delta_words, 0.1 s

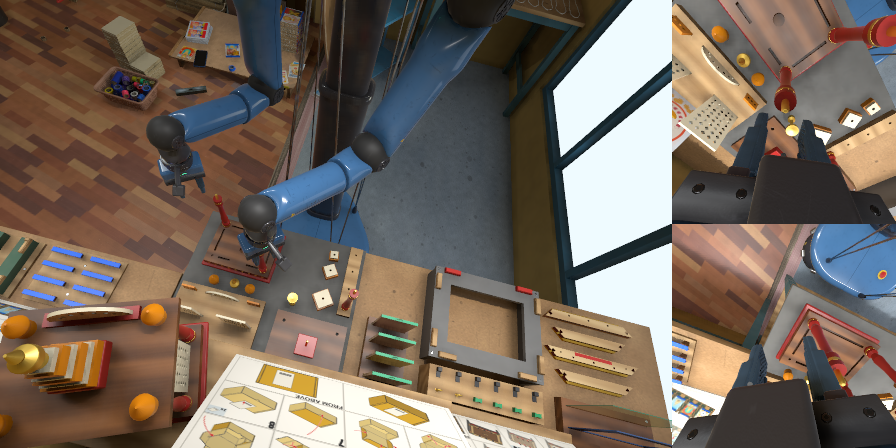R -291 822 500, -1 100 0, 92 1 39, 43. L -79 817 315, 0 100 0, 88 0 48, 36. Base. Camera 1822, 11 89 45, 99 -13 0

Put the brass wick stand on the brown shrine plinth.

R right 0 L right 5 down 4 near 6 ccw 9 B500500500
